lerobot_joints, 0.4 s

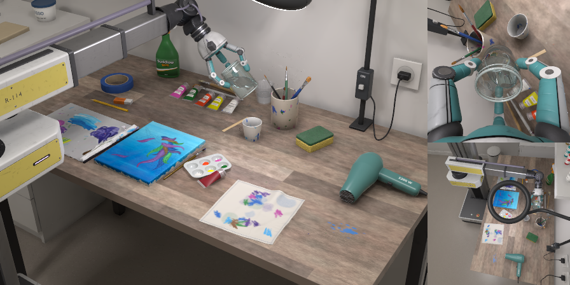R joints -87 158 151 -42 -80 -104, 258 780 152, 66 13 -74, -71 -19 -67, 68, tips 0 -43 146, 37 21 146, -35 21 146. Torso joints 603. Camera 1218 -640 982, -51 68 -53, 81 58 -3
{"j1.pos": -86.6, "j2.pos": 158.4, "j3.pos": 151.0, "j4.pos": -41.6, "j5.pos": -80.4, "j6.pos": -103.8, "grip.pos": 48, "thumb_x.pos": 0.0, "thumb_y.pos": -42.6, "thumb_z.pos": 146.2, "index_x.pos": 36.7, "index_y.pos": 21.4, "index_z.pos": 146.4, "middle_x.pos": -35.2, "middle_y.pos": 21.0, "middle_z.pos": 146.4, "t1.pos": 603.5}

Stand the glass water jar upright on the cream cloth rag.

{"j1.pos": -83.3, "j2.pos": 112.5, "j3.pos": 105.4, "j4.pos": -44.1, "j5.pos": -77.8, "j6.pos": -109.5, "grip.pos": 37, "thumb_x.pos": 0.0, "thumb_y.pos": -19.8, "thumb_z.pos": 140.1, "index_x.pos": 6.7, "index_y.pos": 3.4, "index_z.pos": 135.4, "middle_x.pos": -6.3, "middle_y.pos": 2.9, "middle_z.pos": 135.4, "t1.pos": 604.0}
